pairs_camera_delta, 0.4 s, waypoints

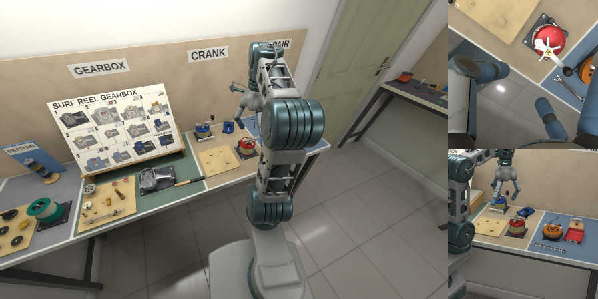R 111 -104 681, 0 68 73, 97 -18 17, 55, tips 0 -37 157, 124 0 138, 0 37 158, -124 0 138. Camera 667, 0 -69 -72

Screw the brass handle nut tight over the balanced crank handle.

done
